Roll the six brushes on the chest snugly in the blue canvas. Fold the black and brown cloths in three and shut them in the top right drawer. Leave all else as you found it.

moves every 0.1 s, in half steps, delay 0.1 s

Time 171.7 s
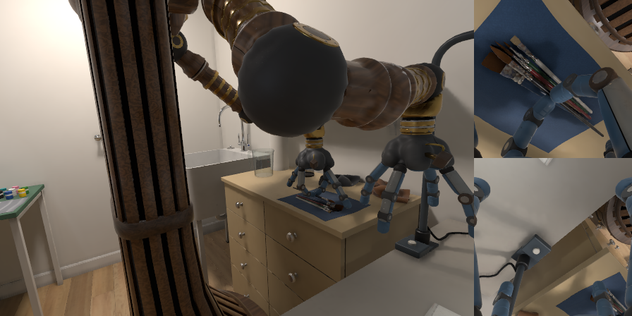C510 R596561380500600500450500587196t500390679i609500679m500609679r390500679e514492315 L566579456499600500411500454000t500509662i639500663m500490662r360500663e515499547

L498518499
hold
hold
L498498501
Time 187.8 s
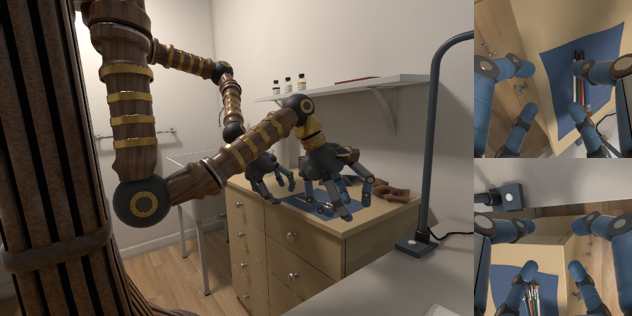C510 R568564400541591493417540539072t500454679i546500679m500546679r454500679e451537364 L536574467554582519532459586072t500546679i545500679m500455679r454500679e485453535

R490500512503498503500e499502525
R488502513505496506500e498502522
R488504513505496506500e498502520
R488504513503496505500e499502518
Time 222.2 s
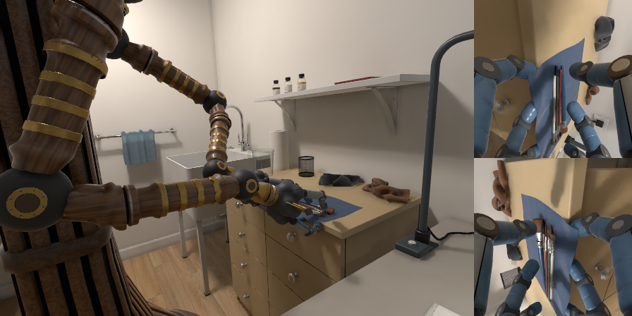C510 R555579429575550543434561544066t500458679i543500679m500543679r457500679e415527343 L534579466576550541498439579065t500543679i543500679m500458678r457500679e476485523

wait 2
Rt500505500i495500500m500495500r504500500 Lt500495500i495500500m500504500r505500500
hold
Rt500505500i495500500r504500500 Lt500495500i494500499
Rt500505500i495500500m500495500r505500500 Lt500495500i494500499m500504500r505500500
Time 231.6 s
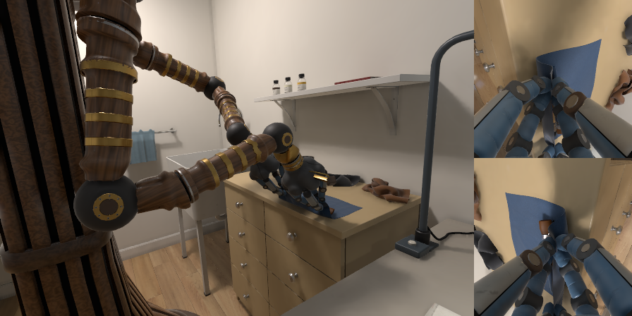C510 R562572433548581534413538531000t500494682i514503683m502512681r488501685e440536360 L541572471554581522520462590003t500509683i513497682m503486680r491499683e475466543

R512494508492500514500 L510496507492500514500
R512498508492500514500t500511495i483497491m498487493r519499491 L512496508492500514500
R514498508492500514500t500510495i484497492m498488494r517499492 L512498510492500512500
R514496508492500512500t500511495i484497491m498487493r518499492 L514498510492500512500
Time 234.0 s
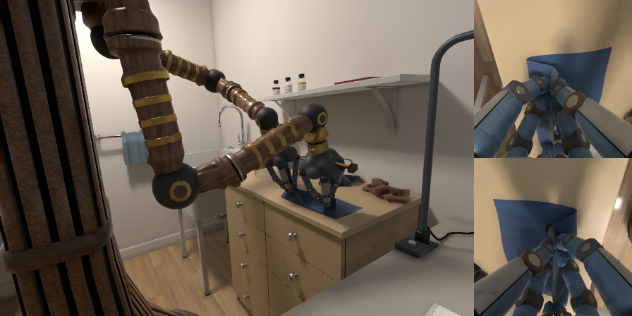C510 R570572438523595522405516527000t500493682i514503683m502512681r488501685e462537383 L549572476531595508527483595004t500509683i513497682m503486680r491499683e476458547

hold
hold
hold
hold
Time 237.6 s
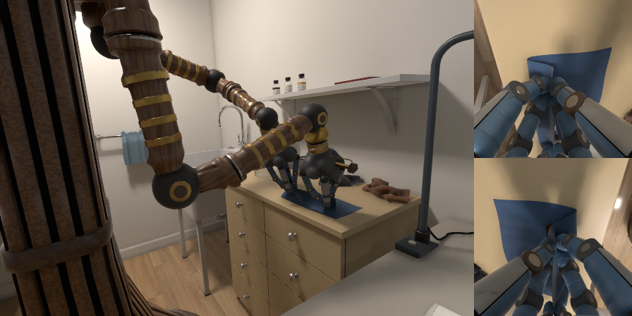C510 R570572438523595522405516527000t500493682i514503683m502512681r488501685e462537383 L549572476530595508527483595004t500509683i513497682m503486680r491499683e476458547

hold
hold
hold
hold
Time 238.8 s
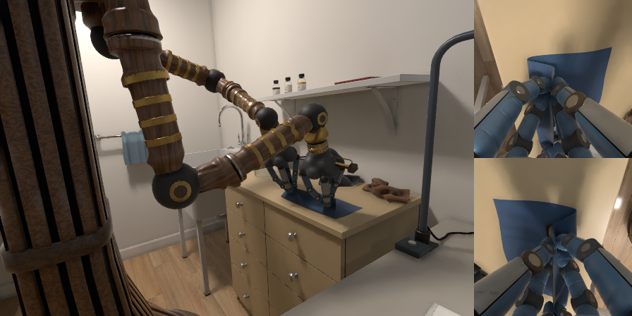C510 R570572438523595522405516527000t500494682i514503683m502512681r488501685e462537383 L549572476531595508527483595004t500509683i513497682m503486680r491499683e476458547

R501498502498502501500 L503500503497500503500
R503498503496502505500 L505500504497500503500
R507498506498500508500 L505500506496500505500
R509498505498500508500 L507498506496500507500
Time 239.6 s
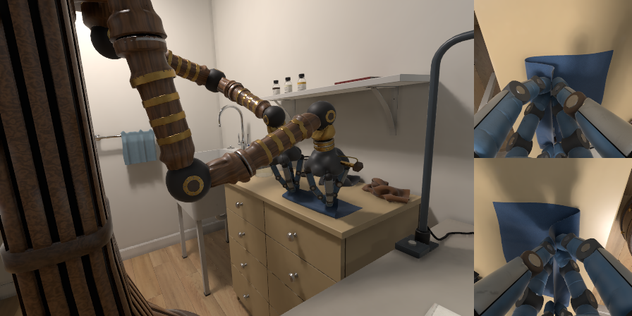C510 R574573440514598518404508527000t500494682i514503683m502512681r488501685e471535392 L552573478521598502529492596004t500509683i513497682m503486680r491499683e476458547

R508500507495500509500 L508500507496500507500
R510500507495500509500 L508500507495500509500
R509500505495500509500 L510500507493500508500e507500492
R509502505495500509500 L508502507493498508500
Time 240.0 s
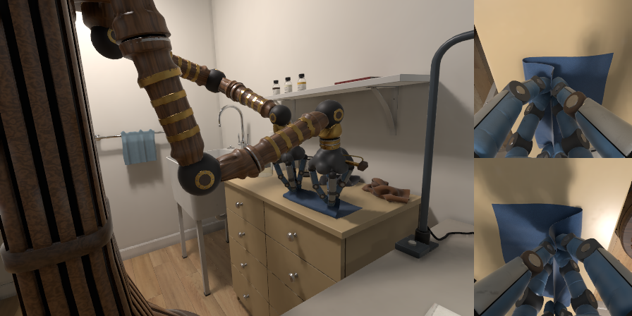C510 R576574441506599514404502527000t500494682i514503683m502512681r488501685e477533397 L555573479515599498529498596004t500509683i513497682m503486680r491499683e477458546

R508500507495500509500 L509500505494498507500
R508500507495500509500 L507502504494500507500
R507500506495500509500 L507502506493500508500
R507502504498500508500 L507502506496500507500
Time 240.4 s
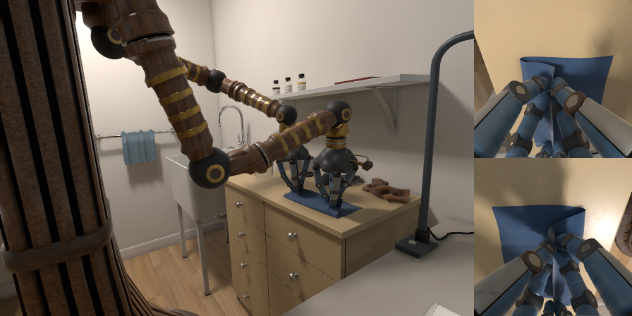C510 R578574442500599511404497527000t500494682i514503683m502512681r488501685e482531402 L556574480510599494528503596004t500509683i513497682m503486680r491499683e477460544

R505500504498500506500 L505500504496500505500
R504500501496502505500 L503500503497500503500
R501500502 L501500502497500503500
R499498502499500502500 L499500502499500502500
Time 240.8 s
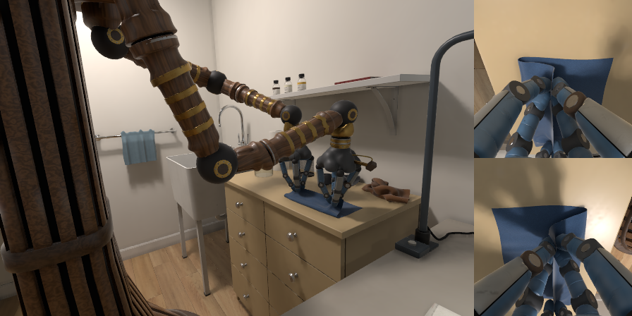C510 R579575443495599509404493528000t500494682i514503683m502512681r488501685e486529404 L558575481505599491528507596004t500509683i513497682m503486680r491499683e477461543

hold
R498498499
hold
hold
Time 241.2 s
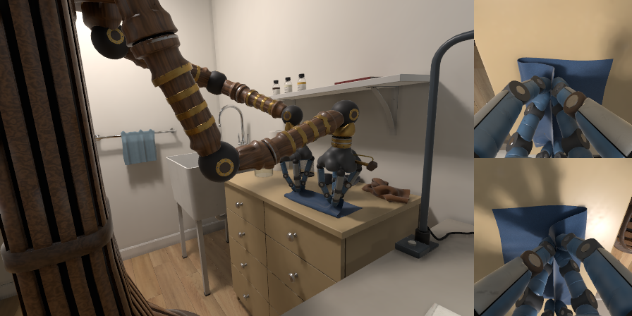C510 R579575443495599509404492527000t500494682i514503683m502512681r488501685e486529404 L558575481505599491528507596004t500509683i513497682m503486680r491499683e477461543

hold
hold
hold
hold
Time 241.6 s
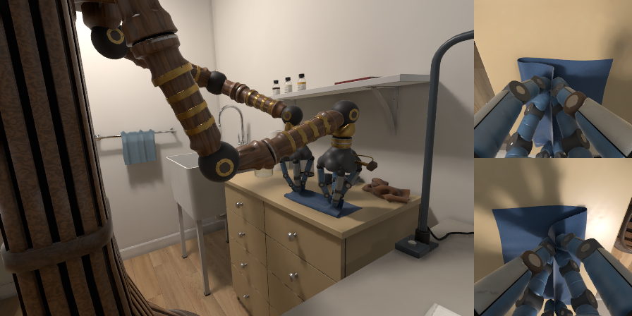C510 R579575443495599509404492527000t500494682i514503683m502512681r488501685e486529404 L558575481505599491528507596004t500509683i513497682m503486680r491499683e477461543

hold
hold
hold
hold
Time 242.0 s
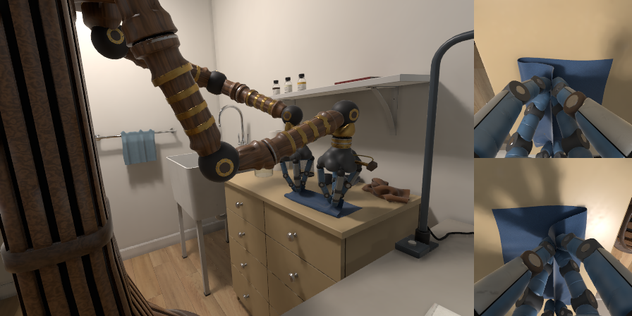C510 R579575443495599509404492527000t500494682i514503683m502512681r488501685e486529404 L558575481505599491528507596004t500509683i513497682m503486680r491499683e477461543

hold
hold
hold
hold
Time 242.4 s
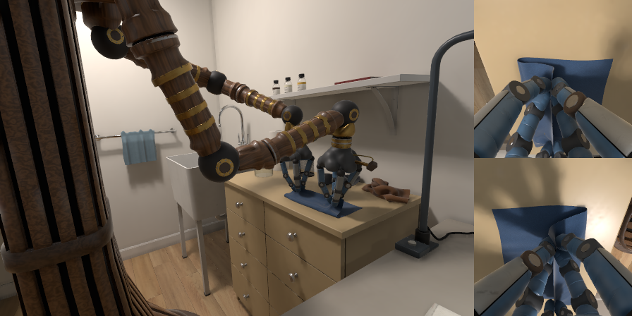C510 R579575443495599509404492527000t500494682i514503683m502512681r488501685e486529404 L558575481505599491528507596004t500509683i513497682m503486680r491499683e477461543

hold
hold
hold
hold
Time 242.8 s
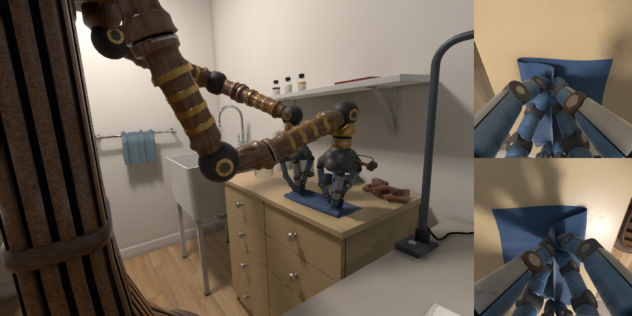C510 R579575443495599509404492527000t500494682i514503683m502512681r488501685e486529404 L558575481505599491528507596004t500509683i513497682m503486680r491499683e477461543

hold
hold
hold
hold
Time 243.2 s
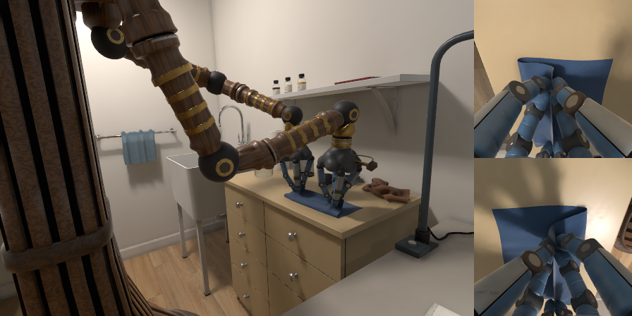C510 R579575443495599509404492527000t500494682i514503683m502512681r488501685e486529404 L558575481505599491528507596004t500509683i513497682m503486680r491499683e477461543

hold
hold
hold
hold
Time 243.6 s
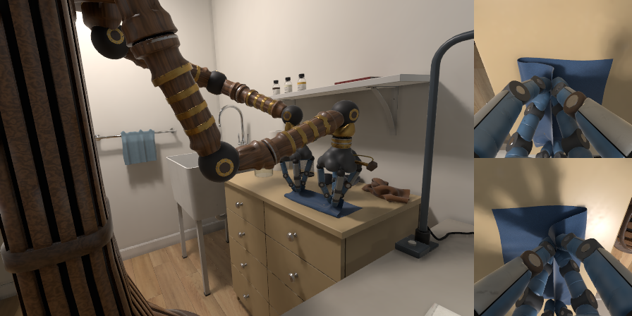C510 R579575443495599509404492527000t500494682i514503683m502512681r488501685e486529404 L558575481505599491528507596004t500509683i513497682m503486680r491499683e477461543

hold
hold
hold
hold
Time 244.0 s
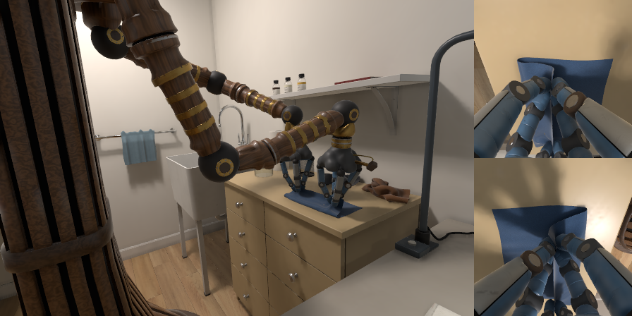C510 R579575443495599509404492527000t500494682i514503683m502512681r488501685e486529404 L558575481505599491528507596004t500509683i513497682m503486680r491499683e477461543

hold
hold
hold
hold
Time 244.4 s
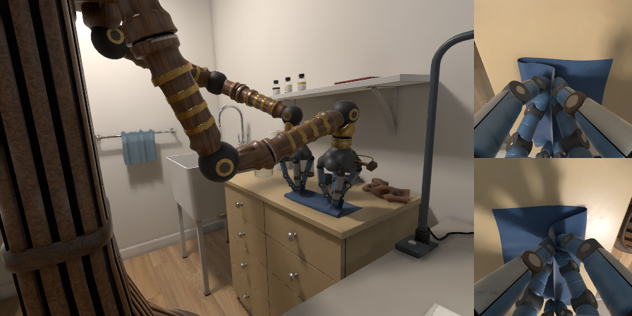C510 R579575443495599509404492527000t500494682i514503683m502512681r488501685e486529404 L558575481505599491528507596004t500509683i513497682m503486680r491499683e477461543

hold
hold
hold
hold
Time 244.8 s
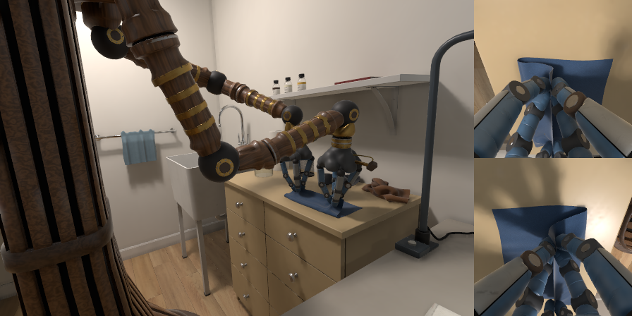C510 R579575443495599509404492527000t500494682i514503683m502512681r488501685e486529404 L558575481505599491528507596004t500509683i513497682m503486680r491499683e477461543

hold
hold
hold
hold
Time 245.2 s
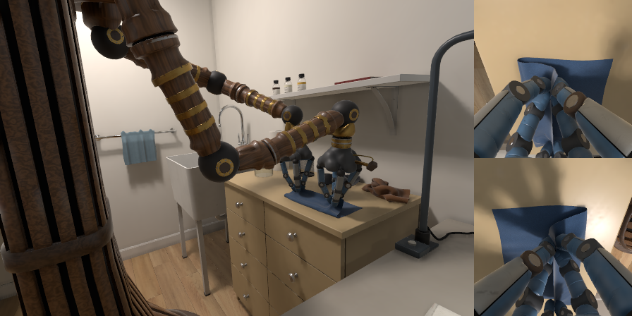C510 R579575443495599509404492527000t500494682i514503683m502512681r488501685e486529404 L558575481505599491528507596004t500509683i513497682m503486680r491499683e477461543

hold
hold
hold
hold
Rt500506497i488497493m498492495r513499494 Lt500491495i490503493m497508495r510501495
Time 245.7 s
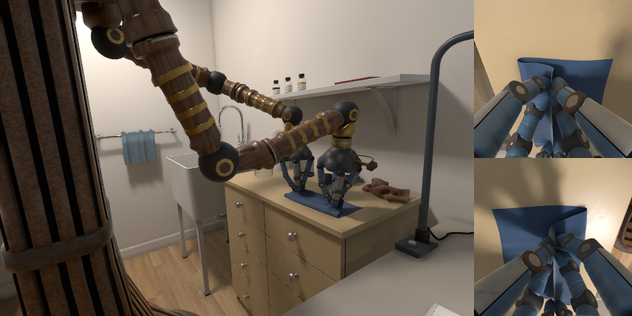C510 R579575443495599509404492527000t500494682i514503683m502512681r488501685e486529404 L558575481505599491528507596004t500509683i513497682m503486680r491499683e477461543

Rt500494499i499497495m498502497r501499497 Lt500501497i501503496m497498497r498501498
Rt500485497i510497496m498513498r489499497 Lt500514498i511503497m497490499r489502498
Rt500480497i512497497m499515499r484499497 Lt500517496i513503498m497488499r483502497
Rt500486496i513499498m500514500r481500498 Lt500512496i513502499m499488500r476501499
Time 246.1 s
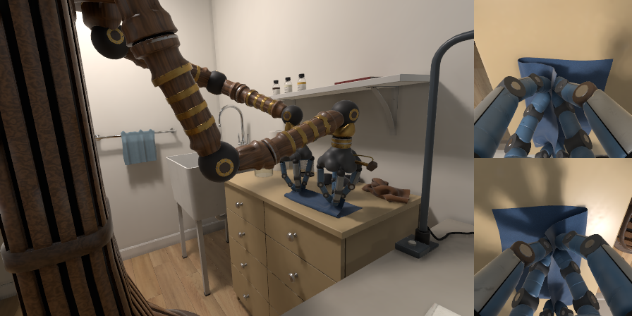C510 R579575443495599509404492527013t500485680i518500679m500517678r484500682e486529404 L558575481505599491528507596016t500516681i517499678m500481678r487500681e477461543

Rt500491499i507500500m500507500r491500497 Lt500507498i507501500m500494500r488500498
Rt500497500m500502500 Lm500498501
Ri500500501r502500498 Li501500501r502500499
Rr501500500
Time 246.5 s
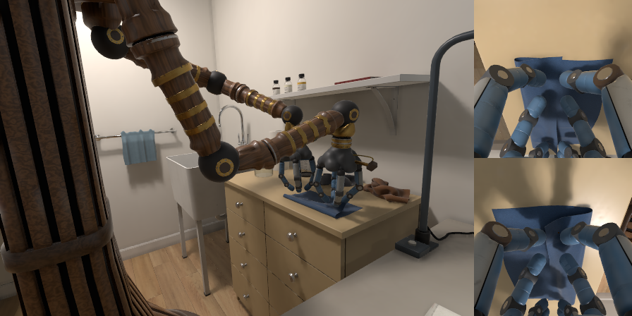C510 R579575443495599509404492527035t500473679i527500679m500527679r473500679e486529404 L558575481505599491528507596035t500527679i527500679m500473679r473500679e477461543

R498500499 Lm500501500r501500500
L499500502
hold
R499498502
hold
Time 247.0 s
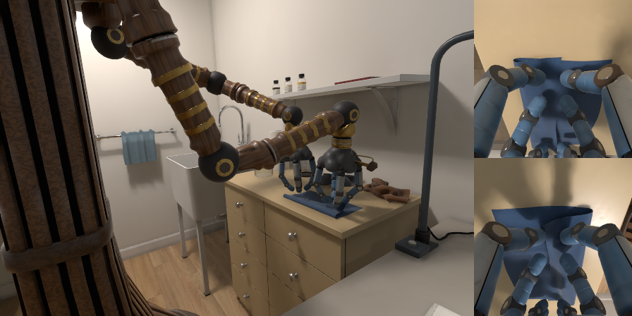C510 R579575443495599509404492527035t500473679i527500679m500527679r473500679e486529404 L558575481505599491528507596034t500527679i527500679m500473679r473500679e477461543

R498496499 L498496499
R498494499 L498492499
R500490500 L498488499
R499486502 L499486502
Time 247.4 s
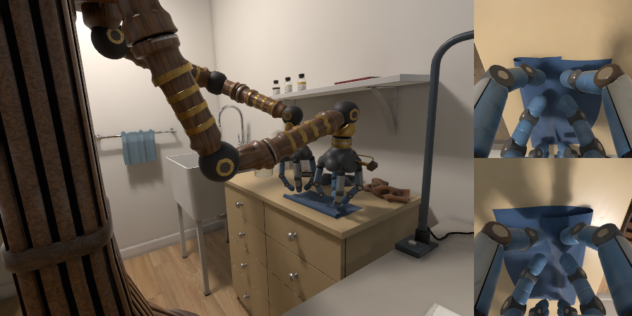C510 R579574443495599509404492527035t500473679i527500679m500527679r473500679e486529405 L558574481505599491528507596034t500527679i527500679m500473679r473500679e477461543

R499484502 L499486502
R499484502 L498486499
R500484500 L498486499
R500484500 L498486501
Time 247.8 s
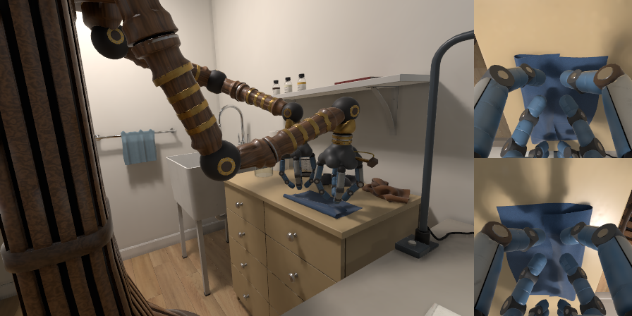C510 R580572443495599509404492527035t500473679i527500679m500527679r473500679e487528405 L559571481505599491528507596034t500527679i527500679m500473679r473500679e477459544

R498486499 L499486502
R498490501 L500488500e505492497
R498494501
hold
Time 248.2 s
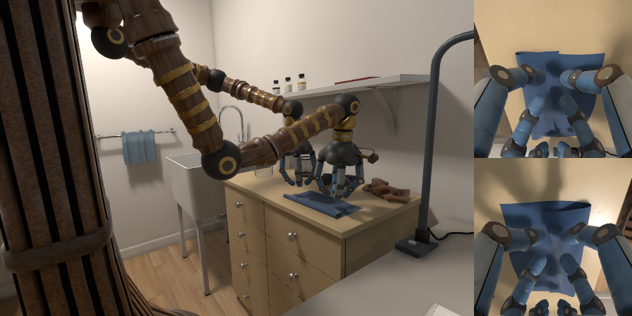C510 R580569443495599509404492527035t500473679i527500679m500527679r473500679e488528406 L559569481505599491528507596034t500527679i527500679m500473679r473500679e478457544

hold
R498498501t500499500i502500500m500502500r498500500 L495498503498500499500t500501500i501500500m500499500r499500500
R496498505t500496500i505500500m500505500r495500500 L494498507497500497500t500507500i506500500m500493500r493500500
R496498507499498498500 L495498509493500494500t500512500i512500500m500488500r488500500
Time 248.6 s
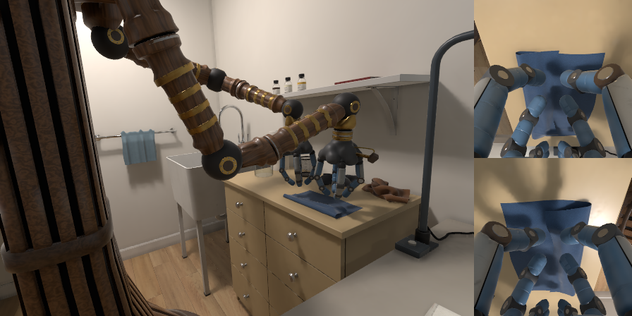C510 R580569444495599509404492527040t500470679i529500679m500530679r470500679e488528406 L558569482506599489528509596041t500531679i530500679m500470679r470500679e477458546

R495500509t500497500 L493498508492500493500t500516500i516500500m500483500r483500500
R495500511496498499500 L492498512490500493500t500517500i518500500m500482500r482500500
R494500513496498499500 L492500512490498493500t500516500i518500500m500482500r482500500
R494500515497498497500 L491500516488498492500m500488500r488500500
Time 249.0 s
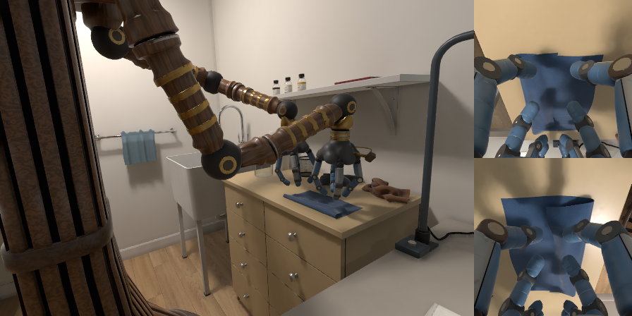C510 R579569446496600507404494526044t500468679i532500679m500532679r468500679e488528407 L558569484511598483528513595078t500550679i548500679m500452679r452500679e471460552

R494502515497498497500 L491500516486500490500
R492500514 L491498516486500490500
R492500514498498499500 L491498516486498490500e462516529
R489502516496498499500 L492500514486498490500
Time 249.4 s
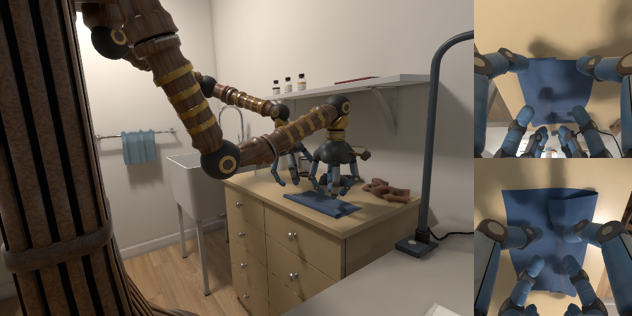C510 R578570450497600504403496525044t500468679i532500679m500532679r468500679e487528407 L556569488519594472529522593090t500555679i555500679m500445679r445500679e462463559

R489502516 L492500514486498490500
R489504516499500498500 L491500516486500490500
R489504518499500498500 L491498516486500490500
R487502517 L492500514486498490500
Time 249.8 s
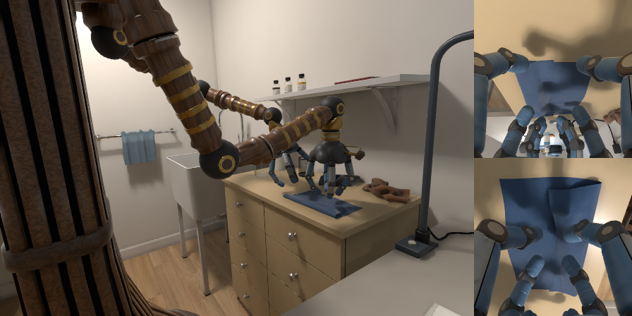C510 R576571453498600503403498524044t500468679i532500679m500532679r468500679e486528408 L555569490525590464530528591090t500555679i555500679m500445679r445500679e453468564

R487502517498500499500 L494500515486498490500
R489504516 L492500514486500492500
R492504514499500498500 L491500516486500490500
R492504512499500498500 L492500514488498490500
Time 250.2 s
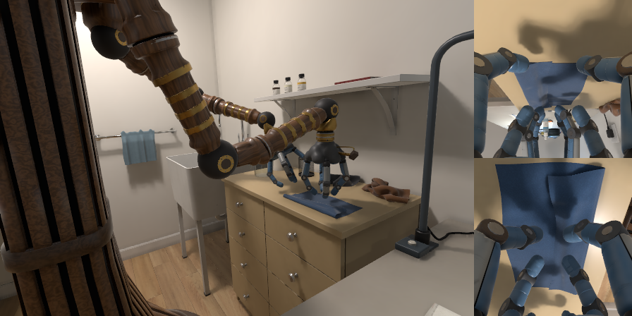C510 R574572457499600501403499525044t500468679i532500679m500532679r468500679e485528409 L554569494533583455532535588090t500555679i555500679m500445679r445500679e443475568

R491506508498500499500e497496512 L492498512488498492500
R494506505498500499500 L493498510490500493500
R497508503 L495500509492500493500
R498508499 L496500505493498494500
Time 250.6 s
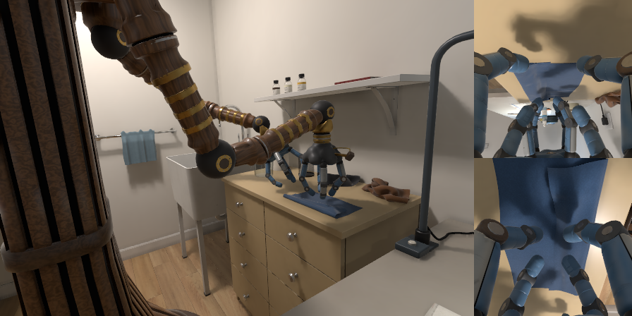C510 R573574458500600500403500525044t500468679i532500679m500532679r468500679e484528410 L553569497537578449533540585090t500555679i555500679m500445679r445500679e436480569

R499510498 L497500503e492508500
R499510498 L498498501499500498500e500502500
R499510498
R499508498
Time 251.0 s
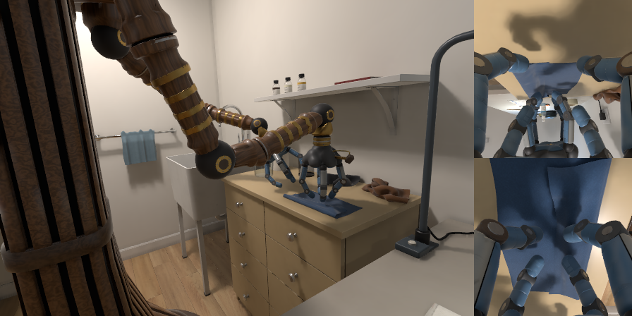C510 R573577458499600500403499525044t500468679i532500679m500532679r468500679e483528409 L553569497539576448534541585090t500555679i555500679m500445679r445500679e434481569

R499504498
hold
hold
hold
hold
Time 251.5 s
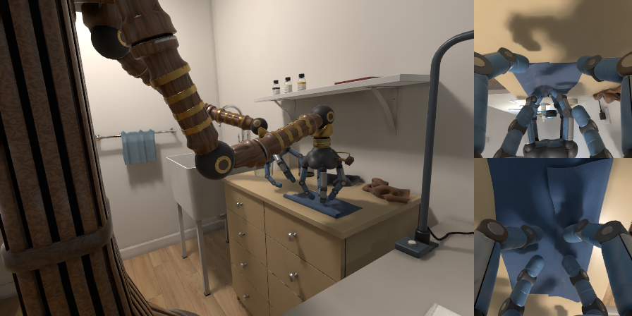C510 R573577458500600500403500525044t500468679i532500679m500532679r468500679e483529409 L553569497539576448534541585090t500555679i555500679m500445679r445500679e434481569

R501500498 L499498498
L499498496
hold
hold
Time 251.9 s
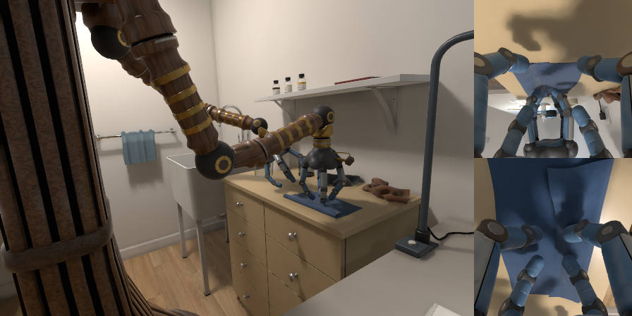C510 R573577458500600500403500525044t500468679i532500679m500532679r468500679e483529409 L553569497539576448534541585090t500555679i555500679m500445679r445500679e434481569

R499498498
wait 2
R499500498
hold
R499500498
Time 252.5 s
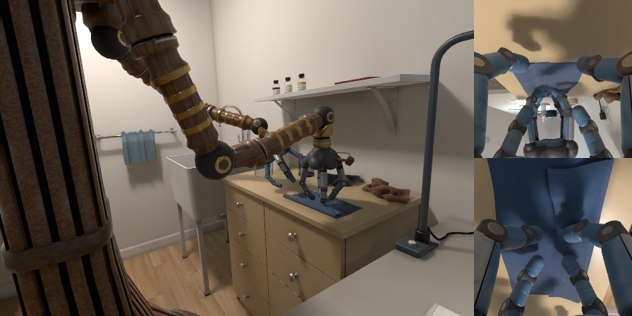C510 R573577458500600500403500525044t500468679i532500679m500532679r468500679e483529409 L553569497539576448534541585090t500555679i555500679m500445679r445500679e434481569

hold
hold
hold
hold
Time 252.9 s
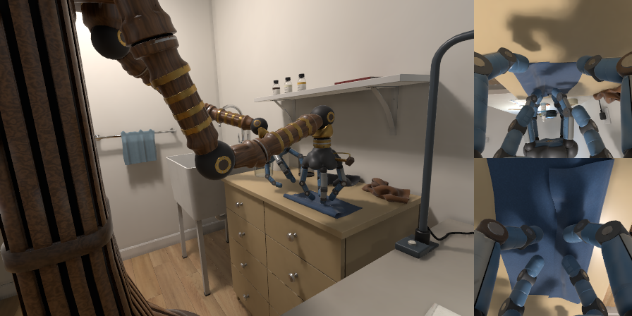C510 R573578458500600500403500525044t500468679i531500679m500532679r468500679e483529409 L553569497539576448534541585090t500555679i555500679m500445679r445500679e434481569

R497498497
R495498496
R493500496
R493500496
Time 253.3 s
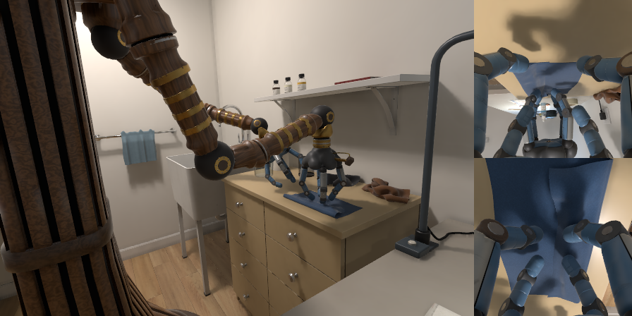C510 R572578458500600500403500525044t500468679i531500679m500532679r468500679e482529409 L553569497539576448534541585090t500555679i555500679m500445679r445500679e434481569

R493498494
R492498493
R492500493
R493500496
